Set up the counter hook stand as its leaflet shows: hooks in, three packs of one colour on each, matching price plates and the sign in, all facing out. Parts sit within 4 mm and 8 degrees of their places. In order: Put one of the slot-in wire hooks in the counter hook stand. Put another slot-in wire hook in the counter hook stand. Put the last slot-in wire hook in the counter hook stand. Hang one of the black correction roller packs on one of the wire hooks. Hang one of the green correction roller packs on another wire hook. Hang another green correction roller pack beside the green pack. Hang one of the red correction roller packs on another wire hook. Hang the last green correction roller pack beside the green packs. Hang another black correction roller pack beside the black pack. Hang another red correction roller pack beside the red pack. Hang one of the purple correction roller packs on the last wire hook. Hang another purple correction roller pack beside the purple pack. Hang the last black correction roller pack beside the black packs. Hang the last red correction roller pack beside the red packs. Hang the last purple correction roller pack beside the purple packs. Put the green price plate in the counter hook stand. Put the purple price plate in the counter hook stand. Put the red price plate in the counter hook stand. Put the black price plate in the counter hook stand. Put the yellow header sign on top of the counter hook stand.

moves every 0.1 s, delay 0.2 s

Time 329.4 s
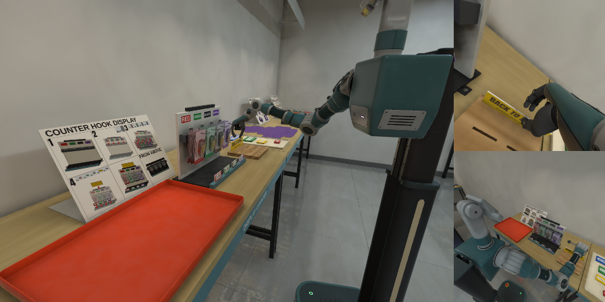C517 R519577590495600503408494540019t514530624i524564625m506564625r490540566l479539560e613547539

hold
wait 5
R500505498
R500511498
R501514497
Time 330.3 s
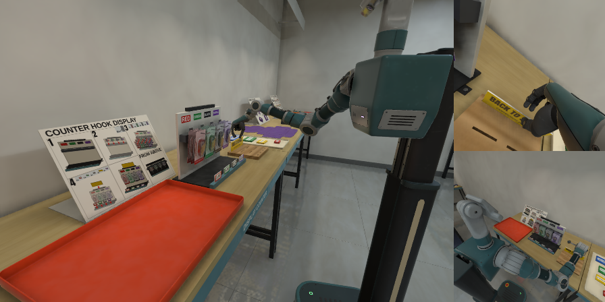C517 R519577590495600503408494540019t514530624i524564625m506564625r490540566l479539560e613547539

R501512498
R501507499500501500500
hold
hold
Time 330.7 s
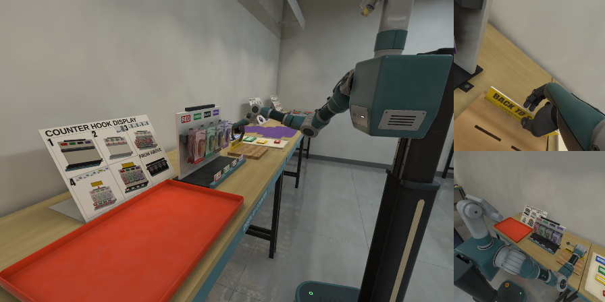C517 R519583590495600503409495540019t514530624i524564625m506564625r490540566l479539560e613549537

hold
Rt501505500i500496500m500495500
hold
Rt500505500i500495500m500495500
Rt500504500i500495500m500495500
Rt500504500i500495500m500495500
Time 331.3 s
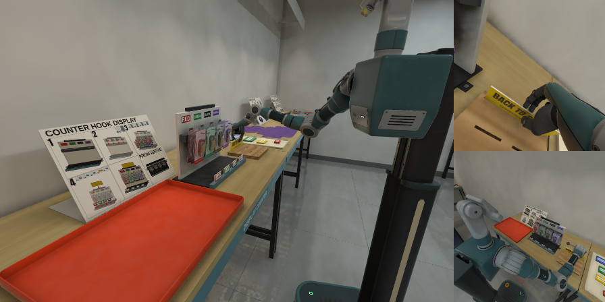C517 R519583590495600503409495541011t515534624i524560625m506560625r490540566l479539560e613549537

Rt500504500i500495500m500495500
Rt500504500i500495500m500495500
Rt500504500i500495500m500496500
Rt500505498i499498499m500498499r500500499l500500499
